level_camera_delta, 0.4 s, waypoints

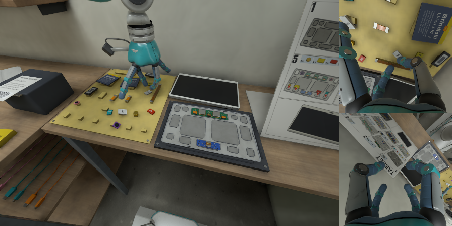R 259 -123 234, 27 96 4, -94 26 23, 60, tips 0 -37 123, 36 0 123, 0 36 123, -36 0 123. L -65 222 340, 0 100 0, -77 0 63, 13, tips 0 13 123, 96 0 108, 0 -13 123, -94 0 110. Base. Head 13 46. Camera 259, 0 72 70, 100 0 0

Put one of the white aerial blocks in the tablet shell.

R500500499500500500499t500500500i500500500m500500500r500500500 L494512504500511500500t500500500i500500500m500500500r497500497 B500500500 E499499
